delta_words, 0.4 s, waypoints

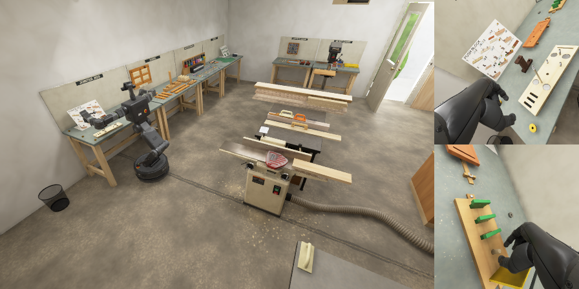R -1317 1374 3071, -2 97 25, -100 0 -8, 11, tips 15 28 125, 15 65 125, 6 44 74, -10 40 66, -22 39 60. L -1556 1223 2091, 0 100 0, 57 0 -82, 19, tips 15 -23 124, 15 -71 125, 6 -43 74, -10 -40 66, -22 -40 59. Base. Camera 2289, -1 59 80, 100 1 0

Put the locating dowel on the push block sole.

R down 23 near 2 tipaway 0t500500500i500500500m500500500r500500500l500500500 L tipaway 0 open 1t501500500i500501500m500500500r500500499l500500500
